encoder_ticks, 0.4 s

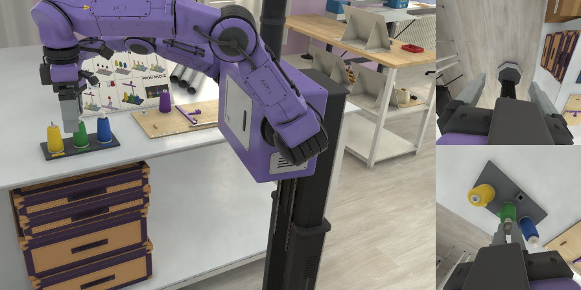R joints 117 -1 -51 72 72 -79 -1, 546 -503 1029, 0 0 -100, -49 -87 0, 15. L joints 151 -4 19 63 28 -107 52, 555 114 1288, 0 0 -100, 0 -100 0, 94. Torso joints 824. Base. Camera 532 1013 1689, -29 -83 -48, -95 31 4
3375,2041,1473,2867,2863,1153,2035,15,3762,2005,2262,2762,2368,831,2645,94,824,0,0,2048

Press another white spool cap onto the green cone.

3368,2043,1476,2863,2863,1158,2035,0,3763,2005,2262,2763,2368,831,2645,94,824,0,0,2048
